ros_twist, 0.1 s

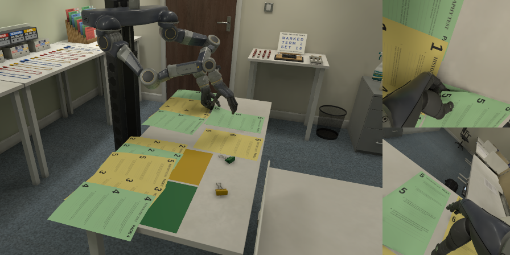R 620 80 867, -13 -5 -99, 91 38 -14, 96, tips 15 -12 123, 21 105 124, 4 107 125, -12 107 122, -28 104 102. L 488 213 786, 92 -8 -39, 39 -4 92, 8, tips 15 -29 124, 16 -61 125, 7 -43 72, -10 -40 62, -22 -40 57. Base. Camera 1467 -1135 1490, -59 67 -45, 74 67 3

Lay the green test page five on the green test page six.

right_twist: {linear: {x: 0.000, y: 0.000, z: 0.000}, angular: {x: 0.00, y: 0.00, z: 0.00}}
right_gripper: {position: 0.096}
right_thumb: {thumb_x: 0.000, thumb_y: 0.000, thumb_z: 0.000}
right_index: {index_x: 0.000, index_y: 0.000, index_z: 0.000}
right_middle: {middle_x: 0.000, middle_y: 0.000, middle_z: 0.000}
right_ring: {ring_x: 0.000, ring_y: 0.000, ring_z: 0.000}
right_little: {little_x: 0.000, little_y: 0.000, little_z: 0.000}
left_twist: {linear: {x: 0.000, y: 0.000, z: 0.000}, angular: {x: 0.00, y: 0.00, z: 0.00}}
left_gripper: {position: 0.011}
left_thumb: {thumb_x: 0.000, thumb_y: 0.000, thumb_z: 0.000}
left_index: {index_x: -0.002, index_y: -0.014, index_z: 0.003}
left_middle: {middle_x: -0.001, middle_y: -0.003, middle_z: 0.010}
left_ring: {ring_x: 0.000, ring_y: 0.000, ring_z: 0.000}
left_little: {little_x: 0.000, little_y: 0.000, little_z: 0.000}
cmd_vel: {linear: {x: 0.000, y: 0.000}, angular: {z: 0.00}}
